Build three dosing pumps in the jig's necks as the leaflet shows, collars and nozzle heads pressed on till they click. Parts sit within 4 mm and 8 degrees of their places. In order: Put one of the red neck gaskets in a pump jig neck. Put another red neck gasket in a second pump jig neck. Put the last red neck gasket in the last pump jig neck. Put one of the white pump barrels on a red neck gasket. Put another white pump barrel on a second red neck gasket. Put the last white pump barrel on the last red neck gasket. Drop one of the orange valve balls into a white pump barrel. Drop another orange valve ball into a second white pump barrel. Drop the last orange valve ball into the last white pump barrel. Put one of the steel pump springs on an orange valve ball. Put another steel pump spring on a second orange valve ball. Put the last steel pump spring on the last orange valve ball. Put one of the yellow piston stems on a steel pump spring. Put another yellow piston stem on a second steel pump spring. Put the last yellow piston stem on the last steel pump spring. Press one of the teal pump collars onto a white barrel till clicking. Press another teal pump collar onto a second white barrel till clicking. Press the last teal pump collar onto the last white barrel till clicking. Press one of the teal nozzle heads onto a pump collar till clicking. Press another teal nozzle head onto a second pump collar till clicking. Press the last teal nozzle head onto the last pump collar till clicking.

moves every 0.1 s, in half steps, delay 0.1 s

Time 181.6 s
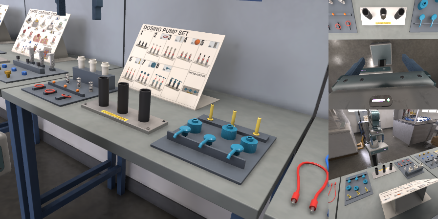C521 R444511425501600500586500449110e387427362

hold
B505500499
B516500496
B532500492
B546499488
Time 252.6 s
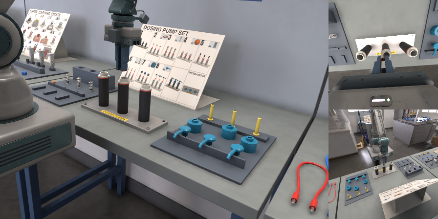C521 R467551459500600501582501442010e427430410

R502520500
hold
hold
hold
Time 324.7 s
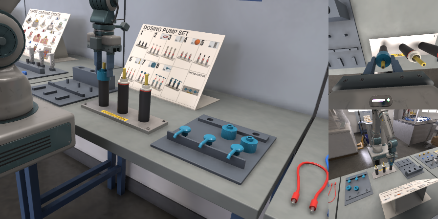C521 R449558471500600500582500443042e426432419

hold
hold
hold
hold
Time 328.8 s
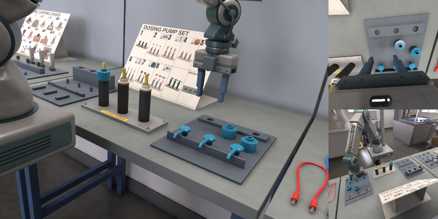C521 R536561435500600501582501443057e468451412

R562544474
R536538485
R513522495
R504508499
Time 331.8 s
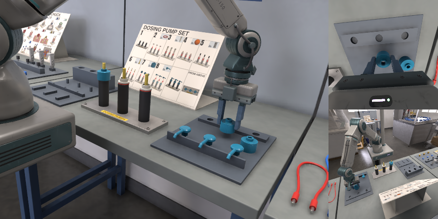C521 R547575430500600500581500442042e481464412

R423422529
R414430529
R410436533
R405442534
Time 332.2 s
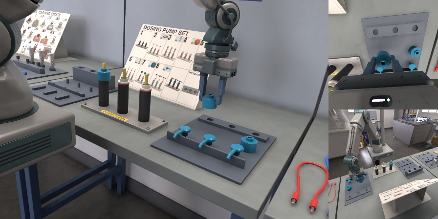C521 R531560436501600500581499442042e467450412

R405444536
R403448535
R401450535
R401454535
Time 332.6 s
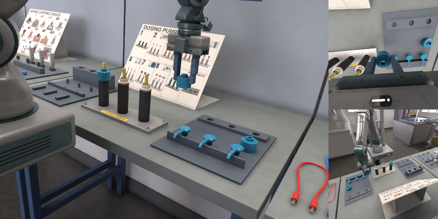C521 R511549443501600500582499442042e450439412

R399458534
R399462536
R396464538
R396470538
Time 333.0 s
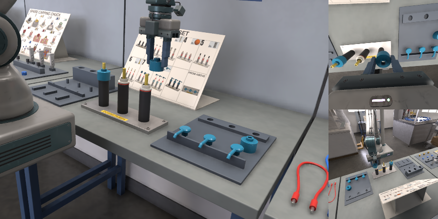C521 R491541450501600500582499442042e434432409

R399482534
R408494532
R436512524
R465524513
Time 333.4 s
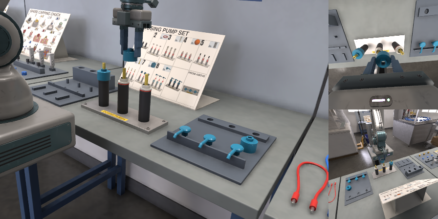C521 R471538457501600499582499442042e422428405

R487520505
hold
R500500500502500500500
hold
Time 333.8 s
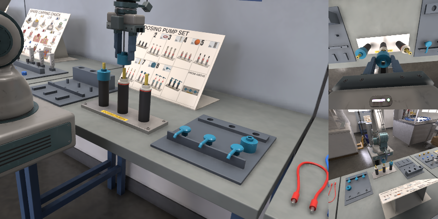C521 R468541458500600500582500442042e422429406

hold
hold
hold
R500526498
R502550498
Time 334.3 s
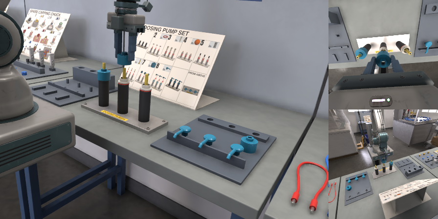C521 R468541458500600500582500442042e422429406

R502558498
R500550500
R498544500
R500542500
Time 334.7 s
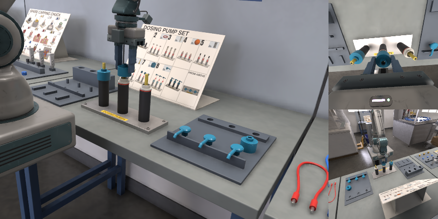C521 R468551458500600500582500442042e427430411

R502530500
R500516500
hold
hold
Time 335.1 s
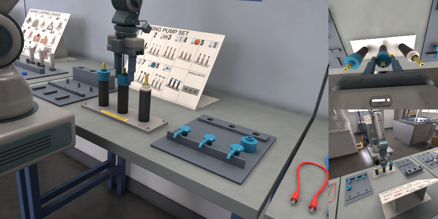C521 R468557458500600500582500442042e431432414

hold
hold
R500506500
R500510500
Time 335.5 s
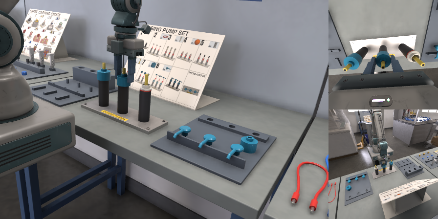C521 R468558458500600500582500442042e431432414

R500514500
R500520500
hold
R500516500
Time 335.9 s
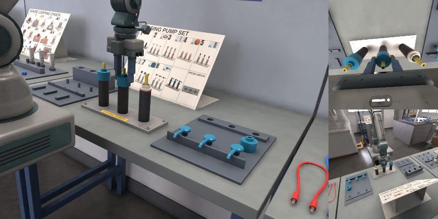C521 R468558458500600501582500442042e432432415

R500502500
R500488500
R500486500
hold
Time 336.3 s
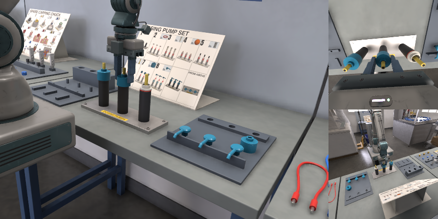C521 R468557458500600500582500442042e431432414

hold
hold
R500498500
hold
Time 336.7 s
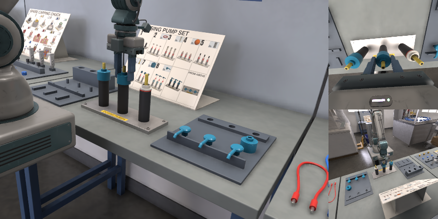C521 R468556458500600500582500442042e430432414

hold
hold
R500508500
R500514500
R500512500
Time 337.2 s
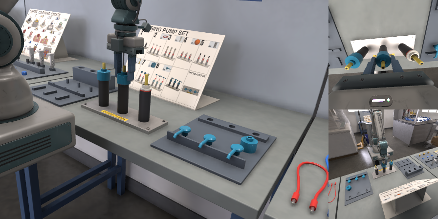C521 R468556458500600500582500442042e430432414

hold
hold
hold
hold
R500500500498500500515
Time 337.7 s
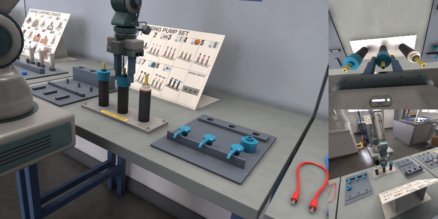C521 R468558458500600500582500442042e431432414

hold
R500500500500500500500
hold
hold
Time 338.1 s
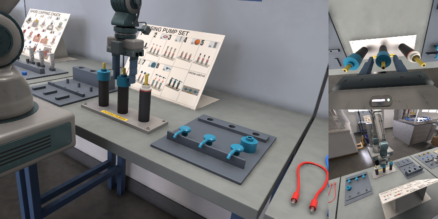C521 R468558458500600500582500442057e431432415

hold
R500476500
R502450498
R509430496
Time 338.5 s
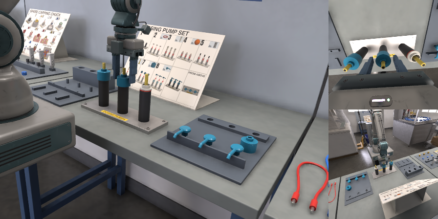C521 R468555458500600500582500442057e428431412

R522430490
R550446476
R577470461
R596492450
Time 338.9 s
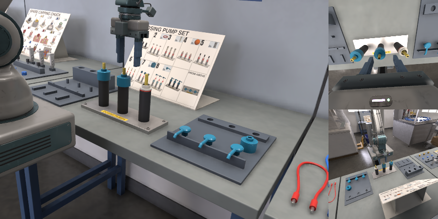C521 R473543456501600500582500442057e425429407

R600506449
R598514449
R598518449
R598522451
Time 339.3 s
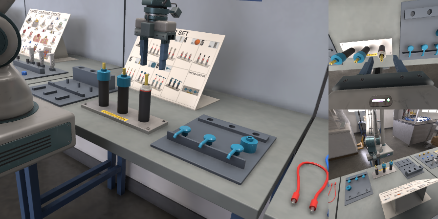C521 R493543446500600500582500442057e434432408

R598524451
R596526450
R596528450
R596532450e573538491
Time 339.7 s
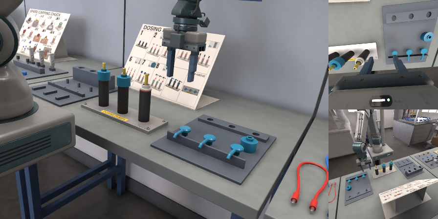C521 R515549434500600500582500442057e451439409

R596534452
R594536452
R594538452
R593540454
